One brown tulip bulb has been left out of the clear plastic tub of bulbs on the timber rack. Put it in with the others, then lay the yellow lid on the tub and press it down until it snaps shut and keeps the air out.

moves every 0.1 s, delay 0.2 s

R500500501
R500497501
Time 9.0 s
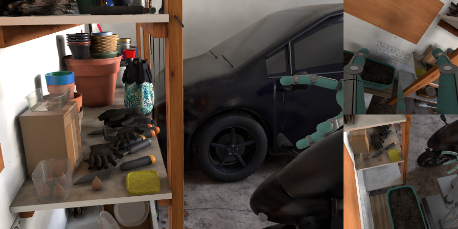C517 R564546404405529492495509599142t500418647i571541647m429541647e698552415

R500490501e500491500
R500480501e499482501
R500473501e499475501
R500471501e499473500
R500471500e499473500
R500476500e500474500
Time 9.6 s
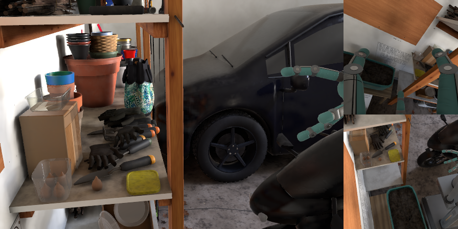C517 R564540405405529492495509599142t500418647i571541647m429541647e698547415

R500484501e501480500
R500493501
hold
hold
hold
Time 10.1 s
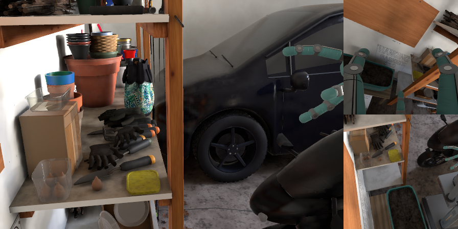C517 R564531404405529492495509599142t500418647i571541647m429541647e698537415

hold
R489505504501502498500t500507500i494497500m506497500
R477511509503504496500t500512500i490494500m510494500
R460520515504507493500t500511500i490494500m510494500
R450526521506508491500t500509499i491495499m509495499
R444531525506509489500t500506500i491495500m509495500
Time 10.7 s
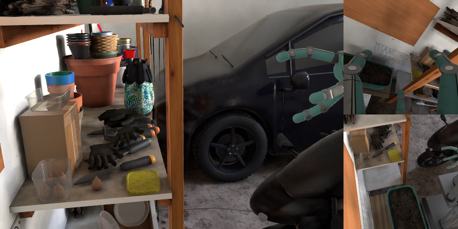C517 R559533406405532496498507600130t500427647i563537647m437537647e696534415

R442533527506509489500t500505500i490495500m510495500
R443533528506508489500t500505500i490494500m510494500
R443533529506507489500t500507500i490494500m510494500
R444533530505506489500t500508500i490494500m510494500
R444533530505506489500t500508500i490494500m510494500
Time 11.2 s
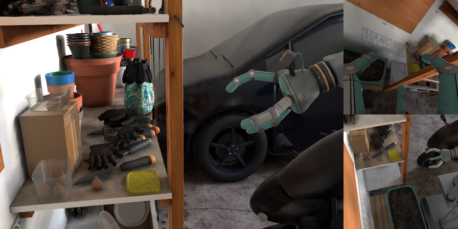C517 R535548417412547511510497599102t500437647i549529647m451529647e671518410

R444533530505505489500t500508500i490494500m510494500
R444533530505505490500t500508500i490494500m510494500
R444533530505505490500t500509500i496497500m504497500
R445533530505504491500t500510500i495497500m505497500
R445533530505504492500t500512500
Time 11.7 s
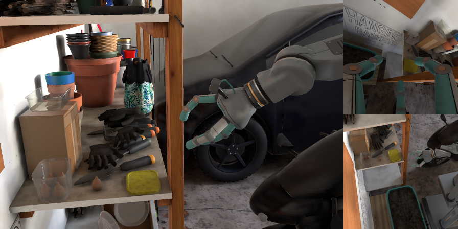C517 R509563430423560522517487598072t500449647i535520647m465520647e638509409

R445533529505504492500t500503500i494497499m506497499
R444533529505504493500t500512497i482490494m517490494
R444533529505503493500t500504499i495498499m505498499
R445533529506503494500t500503500i504502501m496502501
R445533529506504495500
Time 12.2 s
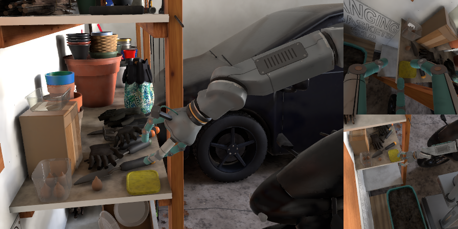C517 R487577441432567530520478595054t500460646i528516646m472516646e604512413

R446533529506504496500
R448533528506504496500
R457527523505503497500i501501500m499501500
R468520517504502499500
R481510511503501500500
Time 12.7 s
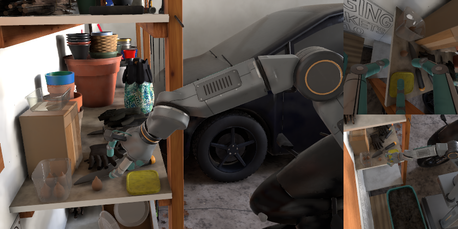C517 R460595455441571540523467592057t500463646i532518647m468518647e575526418

R491504506
hold
hold
hold
hold
hold
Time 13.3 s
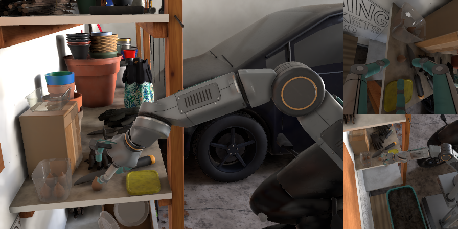C517 R453599459443570543524464590058t500463646i532518647m468518647e564534420

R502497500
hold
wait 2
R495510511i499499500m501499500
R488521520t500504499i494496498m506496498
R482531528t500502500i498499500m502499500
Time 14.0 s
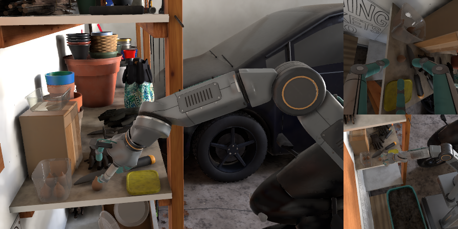C517 R453599459442570543524464590058t500463646i532518647m468518647e565534420

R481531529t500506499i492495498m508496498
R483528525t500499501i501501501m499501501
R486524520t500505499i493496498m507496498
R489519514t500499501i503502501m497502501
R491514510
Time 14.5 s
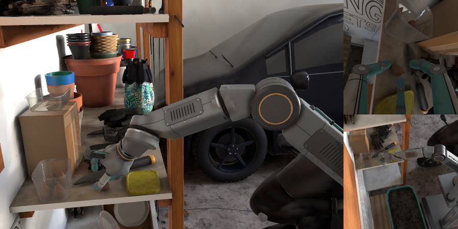C517 R445611470443570543524464590047t500467646i527515646m473516646e556544426

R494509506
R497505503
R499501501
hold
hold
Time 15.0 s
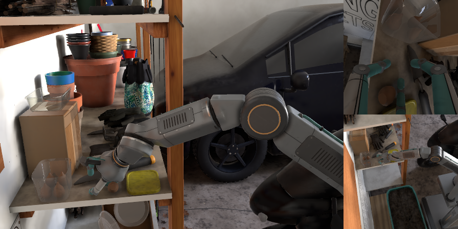C517 R442617473443570543524464590051t500467647i529517646m471517646e552550429

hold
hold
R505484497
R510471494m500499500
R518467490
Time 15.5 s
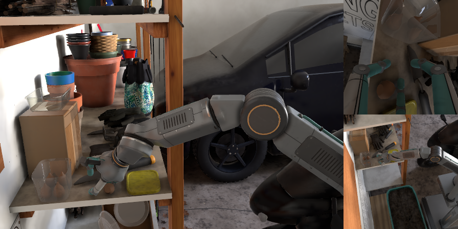C517 R442617473443570543524464590051t500466647i529517646m471517646e551551429

R525475488t500501500
R532487485t500505499i495497499m505497499
R536496484t500502500i498499500m502499500
R534503486t500506498i493496498m507496498
R526507490t500499501i500500501m500500501
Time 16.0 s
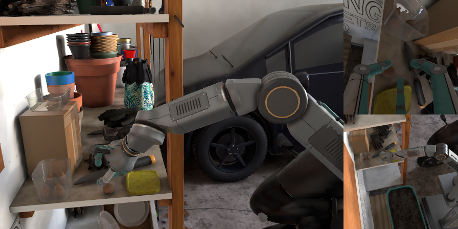C517 R449607469442569543524464590049t500468647i529516646m471516646e559540426

R512511497m499501501
R501513503t500498501
R493514507
R491514508
R492513508
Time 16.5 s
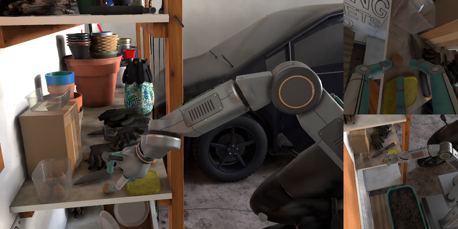C517 R458611466442569543524464590045t500469647i526515647m473515647e565535424

R493511507
R495508505
R497505503
hold
hold
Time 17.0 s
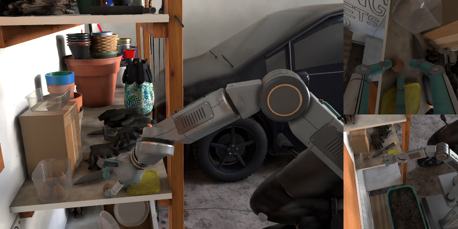C517 R454617469443570543524464590045t500469647i526515647m473515647e560539426

hold
R505483497
R509469493t500497500i503502500m497501500
R511469486
R509483482
R501500487
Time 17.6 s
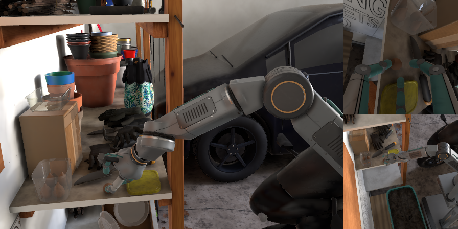C517 R455611468442569543524464590048t500468647i527516647m472516647e562538425

R495509497
R491514506
R490515509
R491514508
R492513507
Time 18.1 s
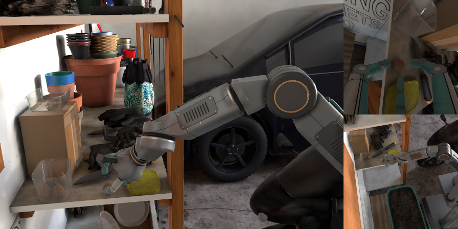C517 R454612465443570543524464590051t500466647i529517647m470517647e562537423

R495509505
R497505504
R499501502
hold
hold
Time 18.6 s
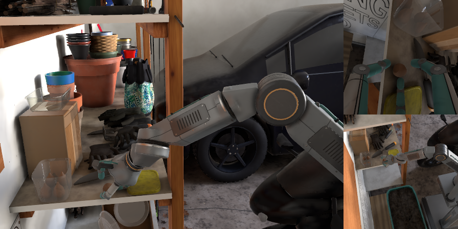C517 R451617467443570543524464590051t500466647i529517647m470517647e558541425

hold
R501500501t500503499i497498499m503498499
R500501502t500506499i492495498m508496498
R500501503t500505500i495497500m505498500
R500501503t500504500i496498500m503498500
Rt500500501i500500501m500500501
Rt500504499i495497499m505497499
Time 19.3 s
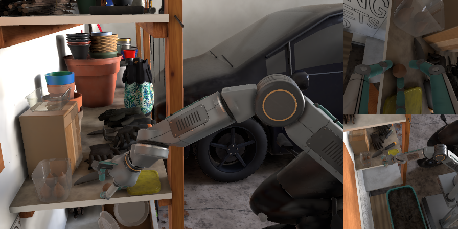C517 R451618468442570543524464590040t500471646i524514646m476514646e558542426

Rt500502500i499499500m502499500
Rt500504499i496498499m504498499
Rt500503501i497498501m503499501
Rt500511501i491495501m509495501
Rt500511501i491495501m509495501
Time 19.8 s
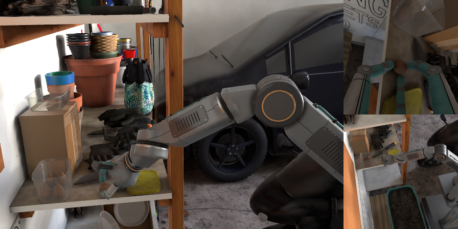C517 R451618468442570543524464590034t500474646i521512646m478513646e557542426

Rt500501499i497498498m501499499
Rt500501496i492494494m503498496
Rm503499496
Ri495497496
hold
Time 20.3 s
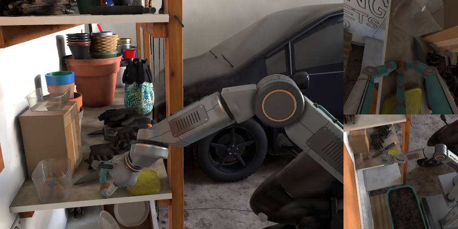C517 R451618468442569543524464590024t500480646i518511647m483510646e558542426

Ri496499498m502499499
hold
hold
R495480498500498501500
R489460496501496503500
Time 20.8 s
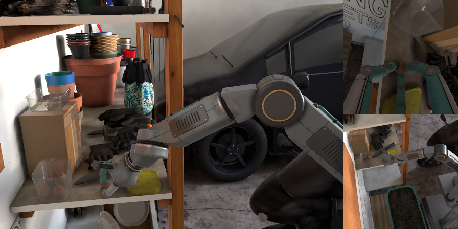C517 R451618468442569543524464590022t500481644i518509645m484509645e558542426

R484444494502495504500t500501500i496498499m503499499
R482444495502494504500t500503500i497498499m503498499
R476451497503492506500t500500502i501501503m499500502
R469461500504490507500t500500502i501501503m499500503
R461474503505488509500t500501502i501500503m499500503
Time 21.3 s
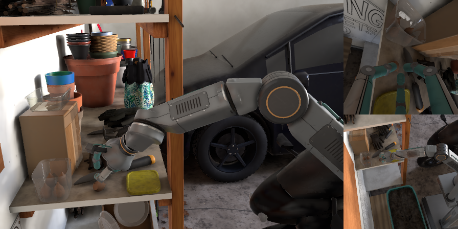C517 R446602466438567541521463591016t500482644i513507643m486508644e559540425

R454484506505486510500t500503501i498499501m502499501
R463492506504489509500t500504500m503498500
Rt500502499i497498498m504498498
Rt500505497i492496496m508496496
Rt500501499i498499499m502499499
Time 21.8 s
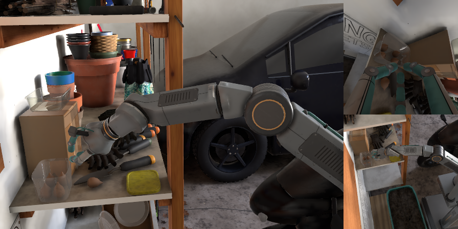C517 R428591467424556533509459591014t500484647i513507647m487507647e553549428

Rt500504499i495497498m504498498
R501499500t500505498i494496497m506497497
Rt500506498i493496496m507496496
R503501502500500499500i495497497m505497497
R508507505499501498500t500499501i501501500m500501500
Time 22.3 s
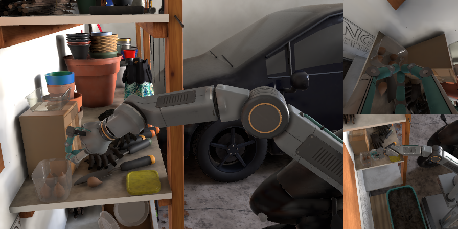C517 R427590467422554532509459591002t500489644i507504644m493504644e552550429

R512513509498501496500t500491503i509506503m492505503
R514515510498501495500t500489502i511507503m489507503
R514516511498501495500t500487502i513508503m487508503
R514516511498501495500
R514516511498501495500t500492500i508505500m492505500
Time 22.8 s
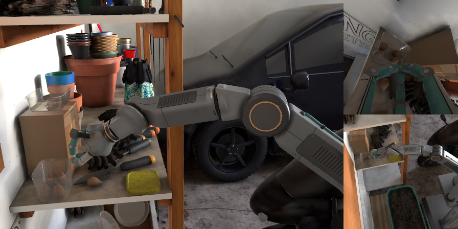C517 R430594470425558532508460591013t500484646i512507645m488507645e553549430

R514516510498501495500i505503500m495503500
R514516510498501495500t500493500i507504500m493504500
R515516511498501495500
R514516511498501495500t500493500i507504500m493504500
R513515510498501496500
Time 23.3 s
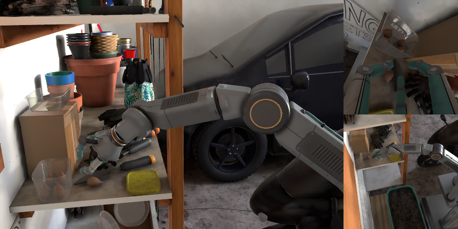C517 R435602474430564531506462592039t500472646i524514647m476514646e554549433

R511513508499501496500
R508508506
R505503503
hold
R502499500499500500500
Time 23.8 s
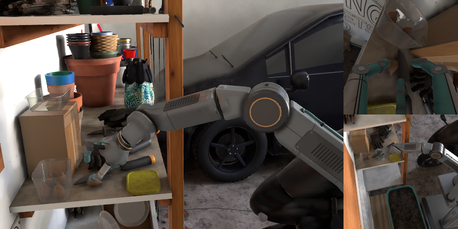C517 R440609479434569531505464593054t500465646i530518647m470518646e555549435

hold
hold
hold
R502507501
R503514502
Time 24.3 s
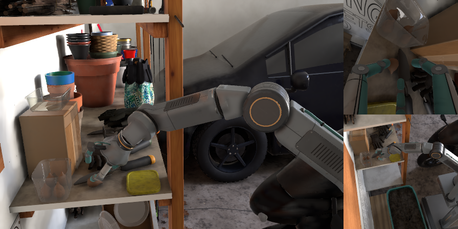C517 R441609479435569530505464593054t500465646i531518647m470518646e555549435

R503520502
R503519502
R502515501
R501511501
R497505499
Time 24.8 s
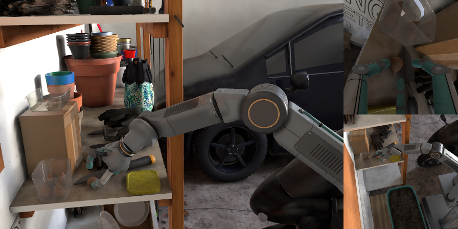C517 R441615479435570530505464593054t500465646i531518647m470518646e554550436

R494502498
R492501497
R492501496t500498501
R494501494t500497501
R497500493
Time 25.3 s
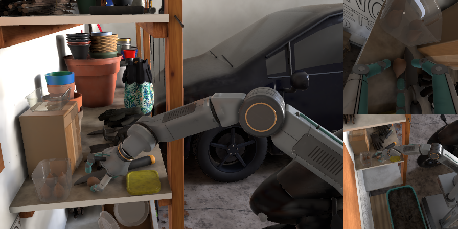C517 R440618479435569530505464593053t500467646i531518647m470518646e552552436

R499500491t500496501m499499501
R501500490t500495501
R501501490
R502501491t500495501
R501501493m499498500
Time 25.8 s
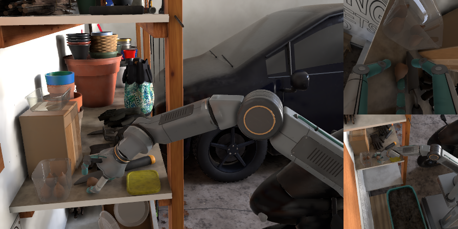C517 R438618476435569530505464593053t500467646i531518647m470518647e551553434

R501501495
R501501497t500494502m498498500
hold
hold
Rt500494501
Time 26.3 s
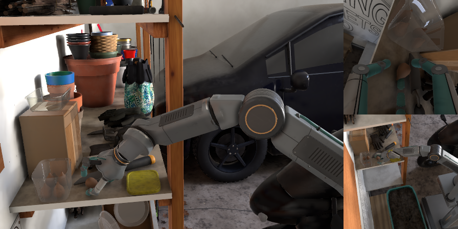C517 R438618473434569530505464593053t500466646i531518647m470518647e552552433

hold
R501501499
R501501496t500494501
R500501494t500494501
R499500492t500494501
R499500493m498499499
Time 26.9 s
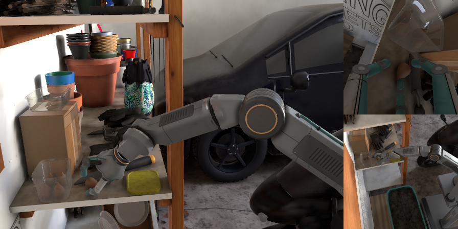C517 R438618473434569530505464593054t500465647i531518647m470517647e552552433

R498500499
R498500508
R498500513m500501500
R498501515m501501501
R499501512t500500501
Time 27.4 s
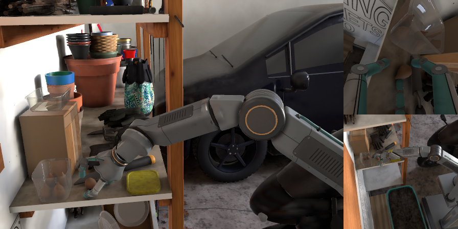C517 R437617472435569530505465593056t500462647i531518647m468516646e551552432

R500501509t500501500
Rt500502500m501500500
Rt500502500
R501501502t500502500
hold
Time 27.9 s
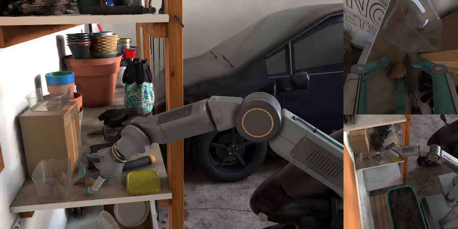C517 R436617476435569530505465593056t500462647i531518647m469517647e550554435

Rt500501500
Rt500505500i496498500m504498500
R500501501t500505499i496497499m505498499
R500502501t500508498i491495498m509495498
R499502501t500509497i489493496m512494496
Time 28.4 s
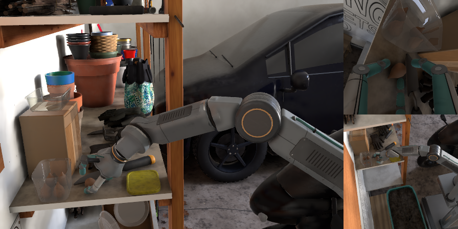C517 R436618476435570530505465593051t500466647i529517647m471516647e550555435

Rt500508498i490494497m511494497
R500500501t500507498i492495497m508495497
Rt500506499i494497499m505496499
Rm505496499
hold
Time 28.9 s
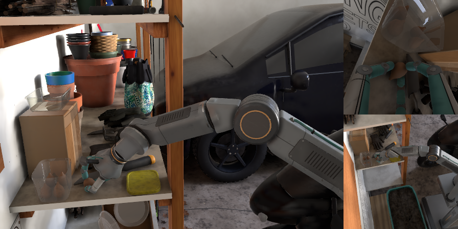C517 R435619477435569530505464593029t500475645i519510643m481511644e550556435

Rt500504499i497498499m504497498
Rt500503500i498499500m502497499
hold
Rt500503499
Rt500504498i496497498m503497498
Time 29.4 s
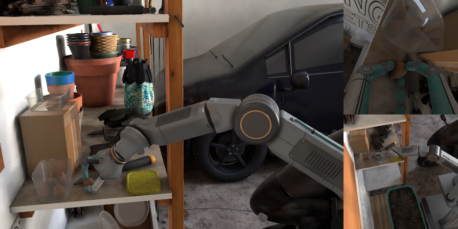C517 R435619477435569530505464593029t500476646i519511645m482511645e550556435

Rt500505498i495497498m505496498
R500497500t500506498i494496497m506495497
R498481497501500501500t500505498i496497498m504496498
R495463494502499503500t500504499i497498499m503497499
R494448491502498504500t500503499i498498499m502497499
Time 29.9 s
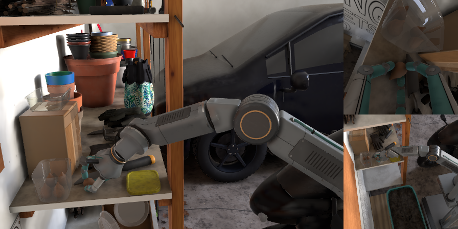C517 R435618477435570530505464593028t500476645i518511645m482511645e550556435

R493445490502498505500
R489451491502497506500
R485459492503497507500
R479470493504495510500
R474479493505494513500
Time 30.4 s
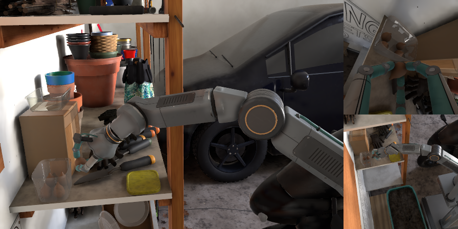C517 R431598473429564530505462592029t500476646i518511645m481511645e551552432

R470488493505494514500
R470494494505494514500t500505498i496497498m504496498
R478497496504495511500m505496498
R488498498503497507500t500506497i495496497m506495497
Rt500504498i497497498m504496498
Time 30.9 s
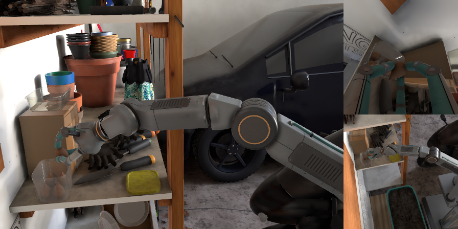C517 R418590470417548528505456590028t500476646i518510644m481511645e548557432

R500499500t500503499i499498499m502497499
hold
Rm502498499
Rt500505499i497498499m503497499
R500500500
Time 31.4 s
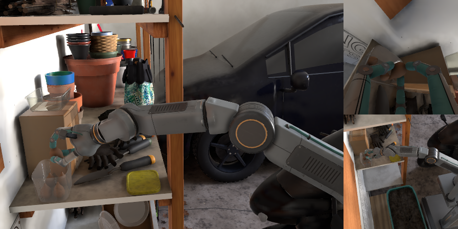C517 R416590469414544527505455589029t500475645i518510644m481511645e546560432

R493507502
R486515505
R485519505
R489518504
R496510502
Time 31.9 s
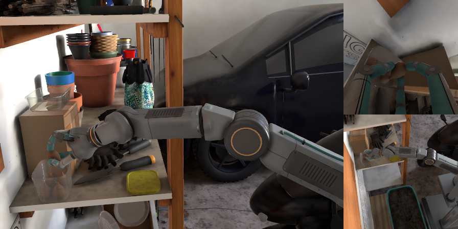C517 R413594470414544527505455589029t500476646i518510644m481511645e544565433

hold
R501499500
hold
hold
Rt500504499i498498500m503497499
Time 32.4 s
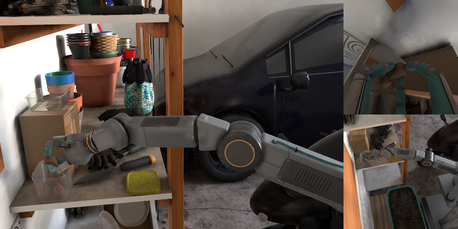C517 R411598471414544527505455589029t500476646i518510644m481511645e541572434

Rt500501500i499499500m501499500
Rt500499500i501501500m499501500
Rt500497500i503502500m497502500
Rt500496500i504502500m496502500
Rt500496500
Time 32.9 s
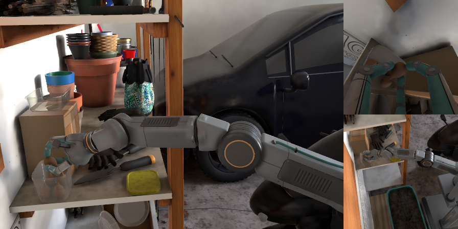C517 R411598471414544527505455589031t500474646i519511645m480512646e541573434

Ri503502500m496502500
Rt500498500i504502501m497502501
R502498500i504502501m497502501
R506490499i503502501
R511480497
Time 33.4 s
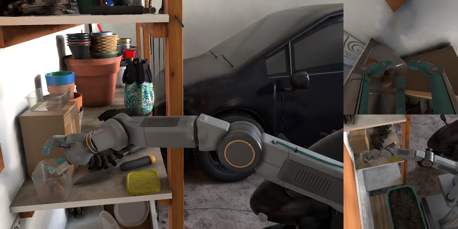C517 R411598471414544527505455589041t500470646i524514645m475514646e541573434

R514471495i501501501
R515468492499500499500i501501501
R513465490499500497500
R511465489499499496500
R508474492
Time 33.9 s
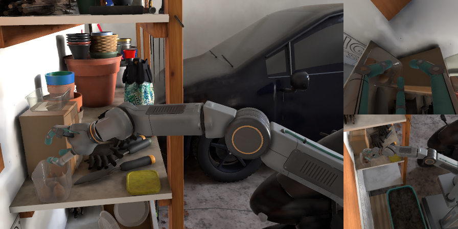C517 R415588469415545527505455589045t500470646i527515647m474515647e544564432

R505487496
R502496499500500499500
hold
hold
hold
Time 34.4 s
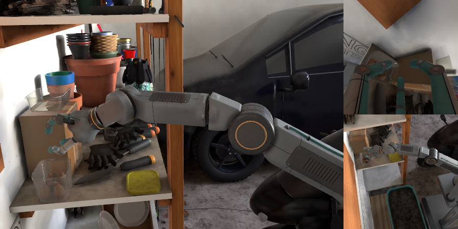C517 R417581466416548526503456590045t500470646i527516647m474515647e546560431

R502499500t500499500i501500500m499501500
Rt500487503i511506502m489507502
Rt500459502i534519502m466520502
Rt500439491i553531492m446531492
Rt500440482i554531483m445531483
Rt500459480i541524479m459524479
Rt500479486
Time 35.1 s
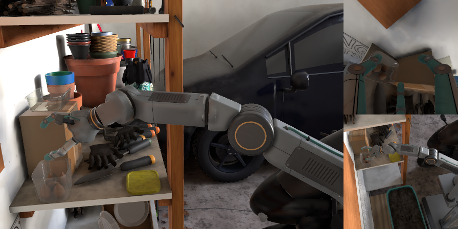C517 R417581466416548526503456590112t500433649i555531650m446532650e546561431

Rt500491493
Rt500494494
Rm499500499
hold
R508501499499502499500
